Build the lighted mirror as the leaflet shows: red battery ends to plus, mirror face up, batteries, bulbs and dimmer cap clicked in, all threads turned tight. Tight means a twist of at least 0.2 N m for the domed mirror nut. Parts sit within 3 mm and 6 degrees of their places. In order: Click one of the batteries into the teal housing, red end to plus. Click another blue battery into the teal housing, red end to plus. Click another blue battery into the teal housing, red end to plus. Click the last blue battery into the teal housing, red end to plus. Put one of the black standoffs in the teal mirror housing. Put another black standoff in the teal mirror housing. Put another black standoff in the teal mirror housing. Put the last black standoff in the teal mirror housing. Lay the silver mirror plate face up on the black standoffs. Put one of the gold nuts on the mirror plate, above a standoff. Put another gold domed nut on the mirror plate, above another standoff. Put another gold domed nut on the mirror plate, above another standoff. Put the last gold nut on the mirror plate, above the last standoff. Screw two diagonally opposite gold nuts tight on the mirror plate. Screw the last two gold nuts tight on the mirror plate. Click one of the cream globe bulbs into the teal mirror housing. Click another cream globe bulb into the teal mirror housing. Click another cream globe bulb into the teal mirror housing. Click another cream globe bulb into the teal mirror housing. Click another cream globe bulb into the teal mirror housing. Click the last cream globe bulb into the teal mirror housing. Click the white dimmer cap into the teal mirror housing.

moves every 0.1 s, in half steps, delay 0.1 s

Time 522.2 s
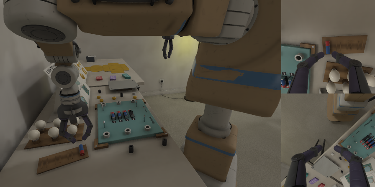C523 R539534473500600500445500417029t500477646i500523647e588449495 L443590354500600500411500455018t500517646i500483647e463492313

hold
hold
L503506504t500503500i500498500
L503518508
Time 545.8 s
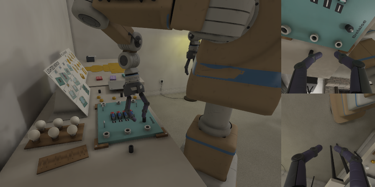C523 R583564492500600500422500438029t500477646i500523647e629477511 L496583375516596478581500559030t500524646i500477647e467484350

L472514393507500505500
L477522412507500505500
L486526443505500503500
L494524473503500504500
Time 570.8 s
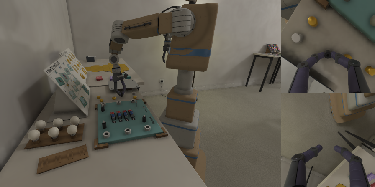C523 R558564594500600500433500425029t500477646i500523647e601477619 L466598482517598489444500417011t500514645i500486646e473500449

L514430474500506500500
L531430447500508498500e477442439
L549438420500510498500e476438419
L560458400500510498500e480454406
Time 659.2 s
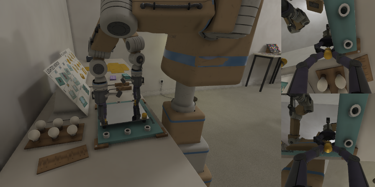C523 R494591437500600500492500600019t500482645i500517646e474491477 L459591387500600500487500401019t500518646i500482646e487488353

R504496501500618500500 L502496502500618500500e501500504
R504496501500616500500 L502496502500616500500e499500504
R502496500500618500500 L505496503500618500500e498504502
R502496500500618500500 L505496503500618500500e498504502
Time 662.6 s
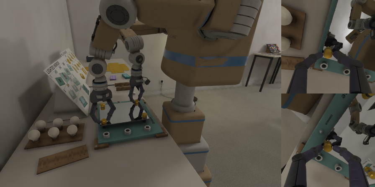C523 R494591437500600500434500425027t500477645i500521646e474498480 L458591387500600500581500559028t500523646i500478647e487484356

hold
R502498500500496500500t500500501 L502496500500496500500
R504498499500458500500i500501500 L502496500500458500500
R504498499500414500500t500499500 L502496500500412500500
R502496500500390500500t500499500 L504498499500390500500
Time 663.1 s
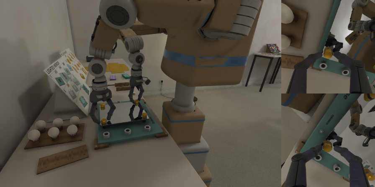C523 R494591437500600500450500413029t500477646i500523646e474497479 L458591387500600500567500574030t500523646i500477647e487486354

R502496502500384500500e501476492 L504498499500384500500
R504496501500382500500 L504496499498384500500
R504496501500380500500 L502494500498380500500
R502496500500386500500 L502496502500384500500
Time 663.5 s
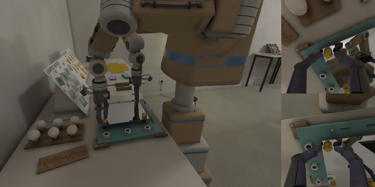C523 R494590437500600500533500406030t500476646i500523646e474492477 L459590387500600500488500599030t500523646i500477647e487491351

R502496502500384500500e501476490 L504498501500384500500
R502496500500382500500 L504498499498384500500
R502498502500384500500 L502498500498384500500
R502498502500382500500 L502498502500382500500e502514500
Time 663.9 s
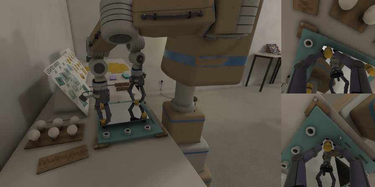C523 R494590437500600500593500462030t500476646i500523646e475488475 L459590387500600500418500557030t500523646i500477647e487497349

R502498502500384500500 L502498502500384500500
R502498502500384500500e506476487 L502496502500384500500e500504502
R502498502500382500500 L504498499500382500500e499494504
R502496502500384500500e502496498 L504496499500384500500
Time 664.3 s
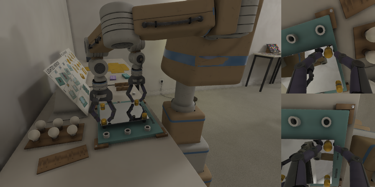C523 R494591437500600500590500544030t500476646i500523646e476483472 L459591387500600500403500475030t500523646i500477647e487497348

R502496500500382500500 L502496502500382500500e499500506
R500498500500384500500e499506506 L502498502500384500500e499502506
R500498502500384502500 L502496502500384500500e499502504
R502498502500384500500e500498502 L502496502500384500500e499502506
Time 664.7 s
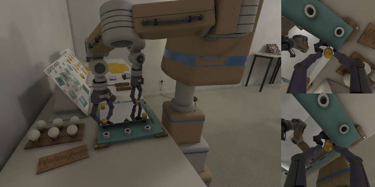C523 R494590437500600500524500597030t500476646i500523646e476483472 L459591387500600500456500410030t500523646i500477647e487497348

R502496502500384500500e497504508 L502496500500384500500e499498506
R502498500500384500500 L502498500500384500500e501500504
R500498502500382500500e498504502 L502498500500382500500e500504502
R500498500500386500500 L502498500500384500500e501498504
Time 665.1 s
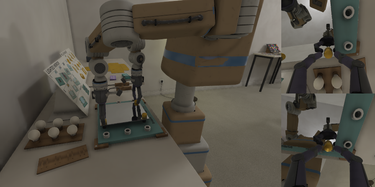C523 R494590437500600500443500582030t500476646i500523646e476483472 L458590387500600500538500408030t500523646i500477647e487497349

R502498500500384500500e500500500 L502498500500384500500
R502498500500382500500e497506507 L502496502500382500500e501500504
R502498502500386500500 L504498499500386500500
R502498502500424500500 L504498499500426500500
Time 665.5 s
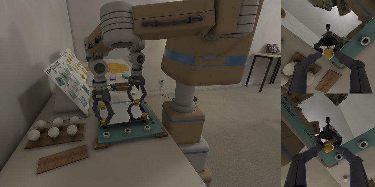C523 R494591437500600500401500512030t500476646i500523646e476483472 L458591387500600500595500468030t500523646i500477647e487498349

L502498500500472500500
hold
hold
hold
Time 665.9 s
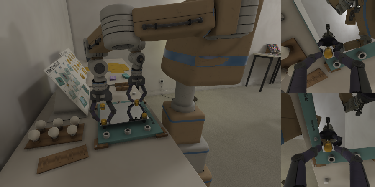C523 R494590437500600500401500489030t500476646i500523646e476483472 L458591387500600500599500490030t500523646i500477647e487499349

hold
R502500502
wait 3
R502498502t500505500i500496500 Lt500495500i500505500
L504498501
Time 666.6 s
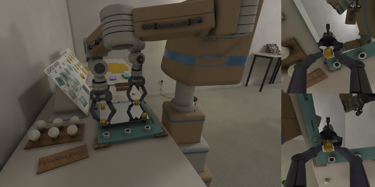C523 R494591437500600500401500489030t500476646i500523646e476483472 L458591387500600500599500489030t500523646i500477647e487499349

Rt500505500i500496500 Lt500495500i500505500
Rt500505500i500496500 Lt500501500i500505500
Rt500501500i500499500 Lt500495498i500508497
Rt500505498i500492497 Lt500489496i500516494
Rt500511496i500484494 Lt500483494i500522490
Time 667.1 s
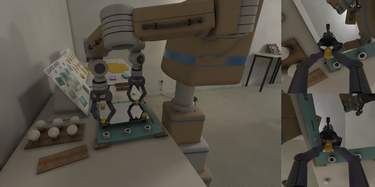C523 R494591437500600500401500489021t500481646i500519646e476483472 L458591387500600500599500489020t500519646i500482646e487499349

Rt500515494i500478491 Lt500485494
R502498500500520500500t500515494 L502496500500520500500t500485494i500522490
R502498502500566500500t500516493i500478491 L502496500500564500500
R502498502498602500500 L502496502500602502500e495478509
R502498502500616500500t500515494 L502498502500616502500
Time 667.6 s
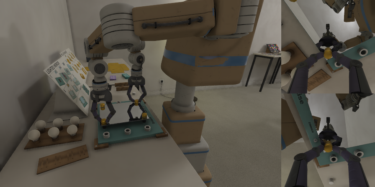C523 R494591437500600500402500520019t500482646i500518646e475485474 L459591387500600500592500460019t500518646i500482646e487497349

R502498502500616500500 L502496502500616500500
R502498502500618502500 L502496502500618500500e498472514
R502498502500618502500 L502496502500620500500
R502498502500618500500 L502496502500618500500
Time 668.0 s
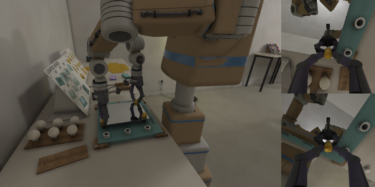C523 R494591437500600500451500587019t500482646i500518646e474490476 L459591387500600500530500405019t500518646i500483646e487491351

R502498502500616500500 L504496501500616500500
R502498502500618500500 L504496501500618500500
R502498502500616500500e499514508 L504496501500616500500e503496506
R504498501500616500500 L504496501500616500500e498506498
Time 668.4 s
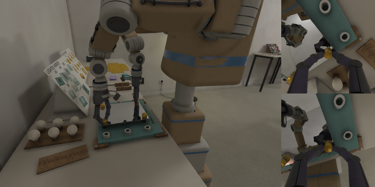C523 R494591437500600500533500594019t500482646i500518646e474494478 L459591387500600500448500415019t500518646i500483646e487487353

R504498501500618500500 L504496501500618500500e500506500
R504498501500618500500e499508504 L504496501500618500500e501502506
R504496501500618500500e500498500 L504496501500616500500e498502502
R504496501500620500500 L504496501500618500500e501502504
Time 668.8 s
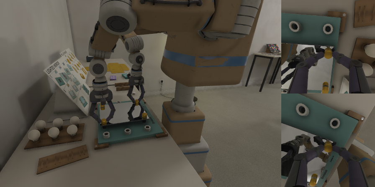C523 R494591437500600500592500538019t500482646i500518646e474496479 L458591387500600500402500482019t500518646i500483646e487487353

R504498501500618500500e500500500 L504496501500620500500e498504502
R504498501500614500500e500496498 L504496501500616500500e499502504
R504496499500616500500 L504496499500616500500e498504500
R504496499500620500500e500500500 L504496499500618500500e500504502
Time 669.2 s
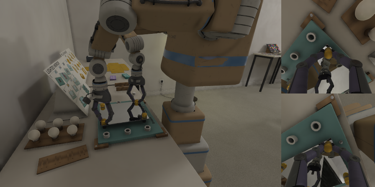C523 R494591437500600500589500455019t500482646i500517646e474496479 L458591387500600500423500563019t500518646i500483646e487487353

R502498500500618500500e500498500 L504496499500618500500e498504500
R502498500500618500500 L504496499500618500500
R502496500498616500500e499500504 L504498499500616500500e499502506
R502498502498618500500e498494502 L504496499500618500500e500508502
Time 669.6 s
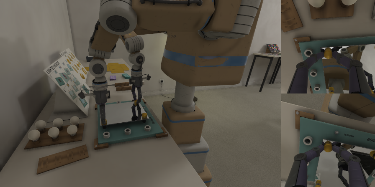C523 R494591437500600500524500403019t500482646i500517646e474497479 L458591387500600500497500600019t500518646i500483646e487487353

R502498500500618500500 L504496499500618500500
R502496500500618500500e499506506 L504496499500616500500
R502496500500594500500e500492498 L504496499500594500500
R502498500500552500500 L504496499500552500500
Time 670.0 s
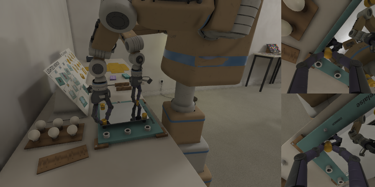C523 R494591437500600500444500417019t500482646i500518646e474496479 L458591387500600500572500569019t500518646i500482646e487485355

L504496499500516500500
hold
hold
Rt500509497i500488496 Lt500492497i500513495
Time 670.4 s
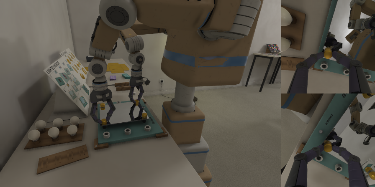C523 R494591437500600500433500425019t500482646i500518646e474496479 L459591387500600500581500558020t500518646i500482646e487484355

Rt500501500i500499500 Lt500499500i500501500
Rt500498500i500502500 Lt500502500i500498500
Rt500496500i500504500 Lt500504500i500497500
Lt500504500i500497500
Lt500503500
Rt500498500
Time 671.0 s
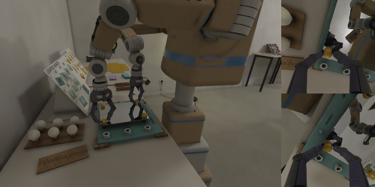C523 R494591437500600500434500425027t500478646i500522646e474496479 L459591387500600500581500558028t500522646i500478647e487484355

Ri500501500 Lt500501500
R502496502500480500500i500501500 L502498500500478500500t500501500i500499500
R502496502500434500500i500501500 L502498500500434500500
R502496500500398500500 L502496500500398502500
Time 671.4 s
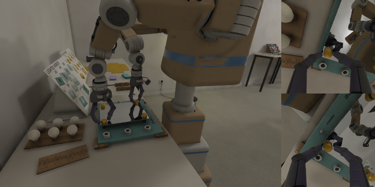C523 R494591437500600500451500413030t500476646i500523646e474495479 L459591387500600500567500574030t500523646i500477647e487485354

R504496499500384500500i500501500e501478494 L502496500500384500500
R504496501500382500500 L502496502500380500500
R502496502500384500500 L504496499498382500500
R502498502500380500500e503474490 L504498499498382500500
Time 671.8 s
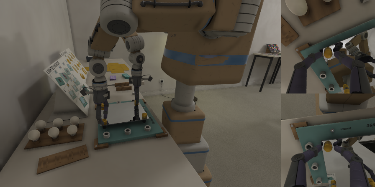C523 R494591437500600500533500406031t500476646i500523646e474491477 L459590387500600500487500599031t500524646i500477647e487491351

R502498500500382500500 L502496502500384500500
R502496500500384500500 L502498502500384500500
R502496500500382500500 L502496502500382500500
R502498502500382500500 L504498499500382500500e500514500
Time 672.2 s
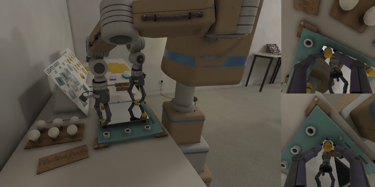C523 R494591437500600500593500463031t500476646i500523646e475486474 L459590387500600500417500556031t500524646i500477647e487496349

R502498502500380500500 L504498499500380500500
R502496502500382500500 L502498502498382500500e503508504
R502498502500382500500e502496500 L502498502500382500500e499498506
R502498502500382500500 L502496502500382500500e499494506
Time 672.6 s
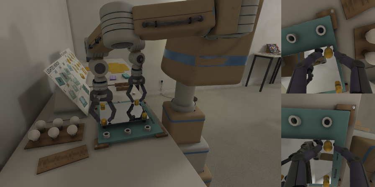C523 R494591437500600500588500547031t500476646i500523646e476483472 L459591387500600500404500472031t500524646i500477647e487497348

R502498502500382500500e499504504 L502496502500382500500e499500506
R502496500500382502500 L502496502500382500500e499502506
R502498502500382500500e497508508 L502498502500382500500e501504504
R500496502500382500500 L502496500500382500500e500504502
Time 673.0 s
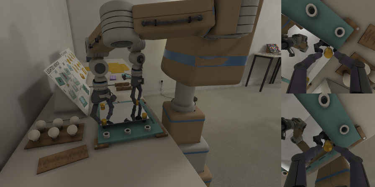C523 R494590437500600500522500598031t500476646i500523646e476483472 L458590387500600500458500409031t500524646i500477647e487497349

R500498502500382500500e499500504 L504498499500382500500e499500504
R500498500500380500500e499502504 L502496500500380500500e501496504
R502498500500382500500 L502496502500382500500e501502504
R502498502500382500500e499504504 L502498500500382500500e501500504
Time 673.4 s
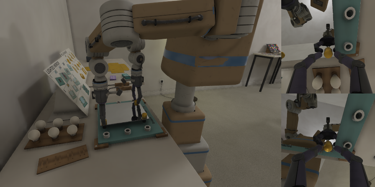C523 R494591437500600500441500580031t500476646i500523646e476483472 L458590387500600500541500409031t500524646i500477647e487497349

R502498500500380500500 L504498499500380500500e500504502
R502498500500384500500 L502498500500382500500e500504502
R502498500500380500500 L502500500500380500500
R502498502500404500500 L502498500500404500500
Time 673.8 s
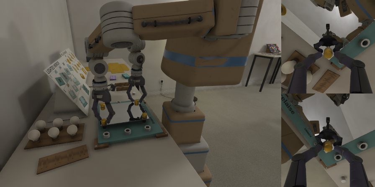C523 R494591437500600500400500506031t500476646i500524646e477481471 L458591387500600500596500474031t500524646i500477647e487499349

R502498502500450500500 L504498499500450500500
hold
hold
R502498500t500505500i500496500 Lt500496500i500505500
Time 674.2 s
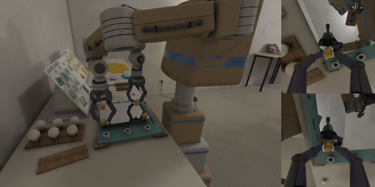C523 R494591437500600500401500484031t500476646i500524646e477480470 L459591387500600500600500495031t500524646i500477647e488500348

Lt500495500
Rt500506500i500496500 L502498502i500506500
Rt500505500i500496500 Lt500495500i500506500
Rt500500499i500495500 Lt500498499i500505498
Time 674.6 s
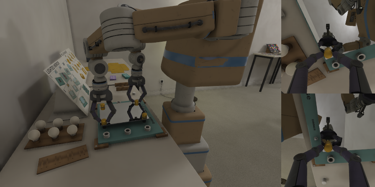C523 R494591437500600500401500484022t500481647i500520647e477480470 L459591387500600500600500495022t500519646i500481647e488500348

Rt500504499i500496499 Lt500492497i500513495
Rt500510496i500488495 Lt500487495i500521491
R502500502t500516494i500481492 Lt500485494i500522490
R502498502500504500500t500517493i500479491 L502496502500504502500t500485494i500522490
R502498502500542500500 L502496502500542502500t500485494e499486504
R502498502498588500500 L502498502500588500500
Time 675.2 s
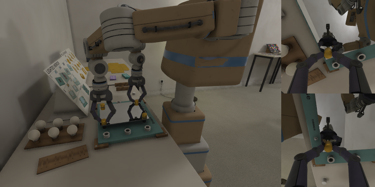C523 R494591437500600500401500488019t500482646i500518646e477481470 L458591387500600500600500491019t500518645i500483646e487499348

R502500502498614500500i500479491 L502498502500614500500
R502500502500616500500 L502498502500618500500
R502498502500618500500 L502496502500620500500e496472515
R502498502500618500500 L504496501500618500500
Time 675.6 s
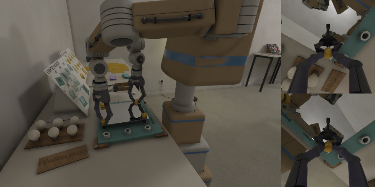C523 R494591437500600500423500563019t500483646i500518646e475486474 L458591387500600500562500421019t500518646i500483646e487494350

R502498502500618500500 L504498501500616500500
R502498502500616500500 L502498502500616500500
R504498501500616502500 L504496501500616500500
R504500501500620500500 L504498501500620500500
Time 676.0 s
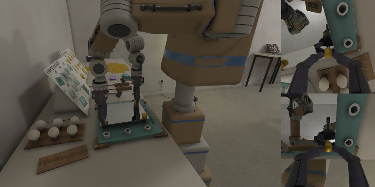C523 R494591437500600500498500600019t500483646i500518646e474491477 L458591387500600500481500402019t500518646i500483646e487489352

R504500501500618500500e497518508 L504498501500616500500e499498506
R504498501500618500500 L504496501500618500500
R504498501500616500500 L504498499500618500500e498504500
R504498501500618500500 L504498501500618500500e500506502
